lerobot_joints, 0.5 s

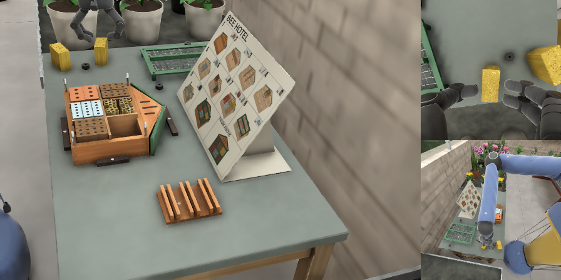R joints 87 17 -115 105 -66 -11 20, 644 15 79, 3 -1 -100, -92 39 -3, 46, tips 0 -35 159, 15 33 160, -15 33 160. Torso joints 908. Base. Camera 281 -1409 754, 40 69 -60, 89 -45 7
{"j1.pos": 87.1, "j2.pos": 16.8, "j3.pos": -115.3, "j4.pos": 104.9, "j5.pos": -66.1, "j6.pos": -11.1, "j7.pos": 19.5, "grip.pos": 30, "thumb_x.pos": 0.0, "thumb_y.pos": -34.7, "thumb_z.pos": 159.0, "index_x.pos": 15.2, "index_y.pos": 33.4, "index_z.pos": 159.8, "middle_x.pos": -15.2, "middle_y.pos": 33.3, "middle_z.pos": 160.0, "t1.pos": 908.1, "forward.pos": 0.0, "left.pos": 0.0, "turn_left.pos": 0.0}

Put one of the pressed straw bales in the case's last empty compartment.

{"j1.pos": 86.1, "j2.pos": 16.7, "j3.pos": -115.6, "j4.pos": 104.1, "j5.pos": -65.5, "j6.pos": -11.7, "j7.pos": 18.8, "grip.pos": 19, "thumb_x.pos": 0.0, "thumb_y.pos": -27.8, "thumb_z.pos": 158.4, "index_x.pos": 15.2, "index_y.pos": 23.9, "index_z.pos": 159.8, "middle_x.pos": -15.2, "middle_y.pos": 23.7, "middle_z.pos": 159.9, "t1.pos": 908.1, "forward.pos": 0.0, "left.pos": 0.0, "turn_left.pos": 0.0}
